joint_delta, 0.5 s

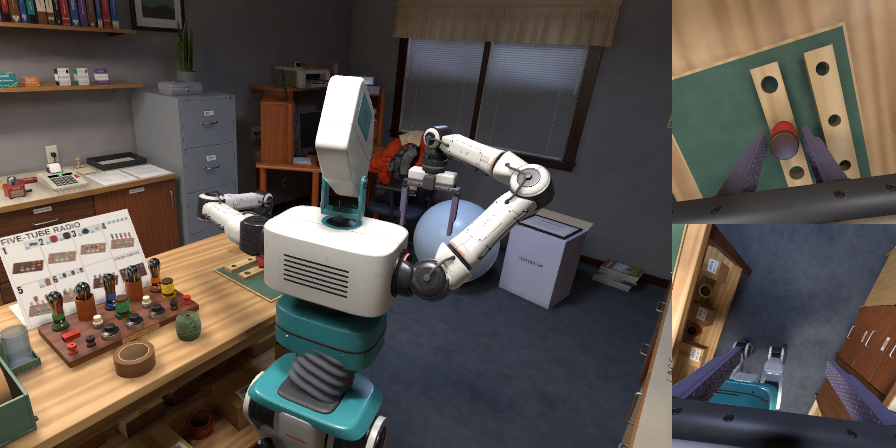R joints 148 36 -108 103 -42 98 -117, 340 -150 406, 0 0 -100, 0 -100 0, 128. L joints 84 67 -95 70 -89 79 -19, 487 520 59, 0 0 -100, 38 93 0, 53. Torso joints 385. Base. Camera -876 -411 884, 85 38 -37, 43 -90 5

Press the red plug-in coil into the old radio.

L499501500501500499500460 B500500500
